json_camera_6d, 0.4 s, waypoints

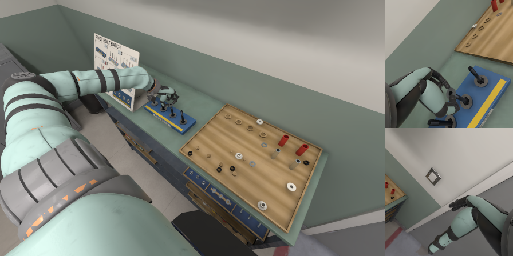R 510 47 20, 5 63 77, 64 -61 46, 81, tips 13 -10 103, 18 89 104, 3 90 105. L -97 -106 724, 8 67 74, -79 49 -36, 8, tips 14 -23 91, 15 -53 92, 5 -34 54. Base. Head 40 47. Camera 582, -6 -63 -77
{"right": {"position": [0.510, 0.047, 0.020], "rotation": [-0.763, -0.473, 0.440, 0.644, -0.614, 0.456], "gripper": 0.081, "thumb": [0.013, -0.010, 0.103], "index": [0.018, 0.089, 0.104], "middle": [0.003, 0.090, 0.105]}, "left": {"position": [-0.097, -0.106, 0.724], "rotation": [0.604, 0.557, -0.571, -0.793, 0.495, -0.356], "gripper": 0.008, "thumb": [0.014, -0.023, 0.091], "index": [0.015, -0.053, 0.092], "middle": [0.005, -0.034, 0.054]}, "base": [0.000, 0.000, 0.000], "head": [0.701, 0.819]}

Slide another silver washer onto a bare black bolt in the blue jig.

{"right": {"position": [0.509, 0.047, 0.020], "rotation": [-0.764, -0.474, 0.439, 0.644, -0.614, 0.456], "gripper": 0.081, "thumb": [0.013, -0.010, 0.103], "index": [0.018, 0.089, 0.104], "middle": [0.003, 0.090, 0.105]}, "left": {"position": [-0.097, -0.103, 0.729], "rotation": [0.604, 0.557, -0.570, -0.793, 0.495, -0.356], "gripper": 0.000, "thumb": [0.014, -0.026, 0.090], "index": [0.016, -0.047, 0.090], "middle": [0.005, -0.034, 0.054]}, "base": [0.000, 0.000, 0.000], "head": [0.701, 0.819]}
